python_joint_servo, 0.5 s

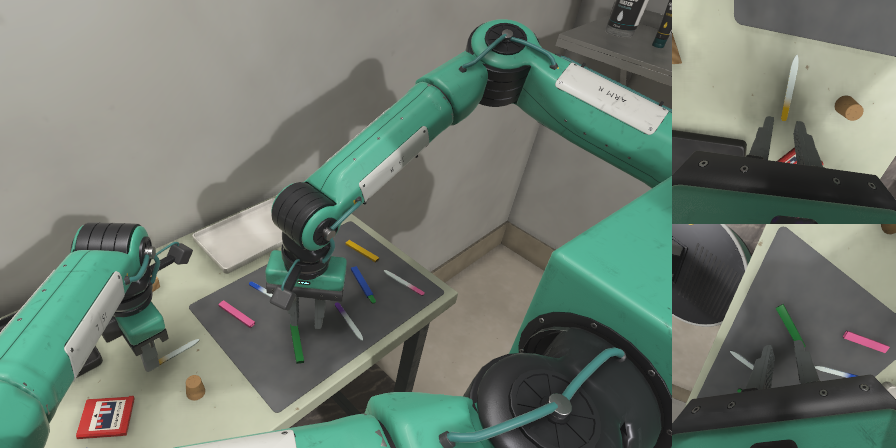R joints 103 -12 -110 88 -76 69 -42, 446 194 52, 0 -2 -100, 69 73 -1, 27. L joints 96 69 -108 106 -91 78 -50, 537 423 35, 0 0 -100, -100 -7 0, 27. Torso joints 555. Camera 16 495 684, 60 -48 -64, -60 -80 5
right.servo_j([1.795, -0.201, -1.918, 1.533, -1.319, 1.210, -0.737])
right.gripper.move(0.027)
left.servo_j([1.681, 1.210, -1.884, 1.844, -1.594, 1.356, -0.868])
left.gripper.move(0.027)
torso.move(0.555)

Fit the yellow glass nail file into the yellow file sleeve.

right.servo_j([1.842, -0.094, -1.978, 1.559, -1.258, 1.188, -0.295])
left.servo_j([1.677, 1.194, -1.879, 1.843, -1.592, 1.356, -0.845])
